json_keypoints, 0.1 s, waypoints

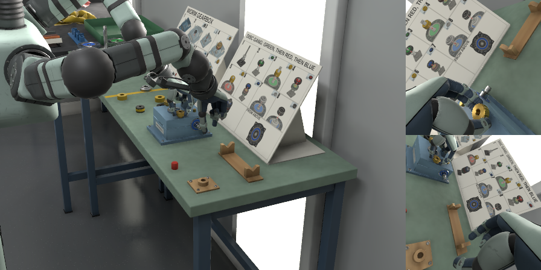R 449 -311 172, 0 0 -100, 82 58 0, 20, tips 13 16 105, 13 62 105, 5 37 62, -9 34 55. L 488 -18 91, -1 0 -100, -99 17 1, 19, tips 13 -22 104, 20 -54 105, 6 -54 105, -8 -34 49. Base. Camera -51 -1400 695, 37 83 -42, 92 -40 1
{"right": {"points": [449.2, -310.9, 292.0, 432.4, -323.0, 172.1, 465.5, -299.7, 171.9], "thumb": [12.5, 16.3, 104.6], "index": [12.9, 62.1, 105.3], "middle": [5.4, 36.8, 62.0], "ring": [-8.6, 34.1, 55.1]}, "left": {"points": [488.5, -18.6, 210.8, 468.4, -15.2, 90.9, 506.8, -21.7, 90.6], "thumb": [13.5, -22.3, 104.3], "index": [19.8, -54.0, 104.9], "middle": [5.6, -53.7, 105.0], "ring": [-8.2, -33.6, 49.2]}, "base": [0.0, 0.0, 0.000]}

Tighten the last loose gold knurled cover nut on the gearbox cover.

{"right": {"points": [450.0, -312.4, 291.4, 432.8, -324.0, 171.5, 465.9, -300.7, 171.3], "thumb": [12.5, 16.5, 104.8], "index": [12.7, 62.7, 105.4], "middle": [6.0, 36.7, 62.2], "ring": [-8.8, 33.9, 54.9]}, "left": {"points": [488.1, -18.2, 210.7, 477.5, -11.2, 90.8, 498.2, -25.5, 90.7], "thumb": [13.5, -37.3, 99.3], "index": [18.8, -47.0, 102.9], "middle": [5.4, -47.5, 102.9], "ring": [-8.2, -34.6, 47.8]}, "base": [-0.2, -0.5, 0.000]}
